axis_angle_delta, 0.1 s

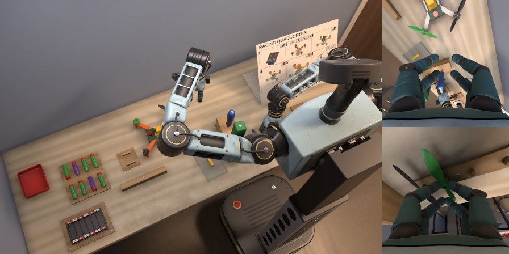R 217 5 37, -32 13 -94, -38 -93 0, 9, tips 19 -13 131, 19 12 131, -19 5 131, -19 -7 131. L 422 281 270, 0 0 -100, 86 -50 0, 22, tips 19 19 131, 19 -19 131, -19 -18 131, -19 19 131. Base. Camera -275 679 1477, 42 -23 -88, -44 -90 3

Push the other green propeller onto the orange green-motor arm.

right position: 0.0 0.0 0.0; gripper: 0.0; thumb: 0.0 1.0 -0.4; index: 0.0 -1.5 -0.7; middle: 0.0 -1.6 -0.9; ring: 0.0 1.4 -0.8
left gripper: 2.2; thumb: 0.0 0.0 0.0; index: 0.0 0.0 0.0; middle: 0.0 0.1 0.0; ring: 0.0 0.1 0.0
base: 0.0 0.0 0.0
